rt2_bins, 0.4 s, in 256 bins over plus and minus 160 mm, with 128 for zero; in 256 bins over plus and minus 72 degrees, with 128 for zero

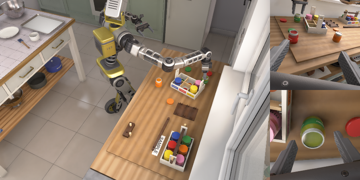R 484 -566 93, 10 -11 -99, 72 69 0, 68. L 335 7 204, 3 -99 -17, -100 -3 0, 90. Base. Camera -582 -1406 1328, 32 59 -74, 86 -51 -4

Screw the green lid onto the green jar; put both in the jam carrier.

0 125 208 142 134 134 128 92 128 128 128 128 128 128 46 128 128 128
